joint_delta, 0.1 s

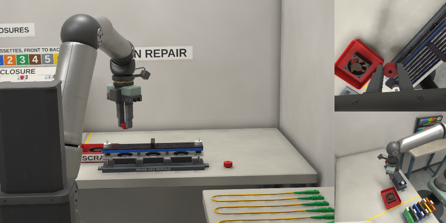R joints 28 19 16 90 -6 72 -146, 530 -137 125, 0 -1 -100, -70 -71 0, 24. Torso joints 343. Camera -1164 -250 501, 98 -1 -20, -2 -100 -2

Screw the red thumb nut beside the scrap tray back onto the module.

R497435509583517482513489
